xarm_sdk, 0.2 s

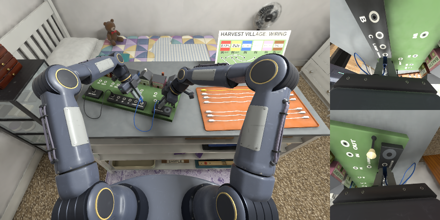R 523 20 79, 2 52 -85, -100 3 0, 11. L 559 137 79, -27 -44 -86, 85 -52 0, 11. Base. Head 0 54. Camera 37 0 697, 58 0 -81, 0 -100 0
right.set_servo_cartesian([523.5, 20.2, 79.0, -180.0, 31.5, -91.7])
right.set_gripper_position(85)
left.set_servo_cartesian([558.9, 137.1, 79.1, 179.9, 31.1, 58.4])
left.set_gripper_position(85)
base.move(0.0, 0.0, 0.0)
head.move(0.0, 54.5)

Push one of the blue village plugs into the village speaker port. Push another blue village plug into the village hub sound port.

right.set_servo_cartesian([523.2, 20.3, 65.6, -180.1, 31.4, -91.7])
right.set_gripper_position(0)
left.set_servo_cartesian([558.4, 137.2, 65.7, 179.9, 31.1, 58.4])
left.set_gripper_position(0)
base.move(0.0, 0.1, 0.0)
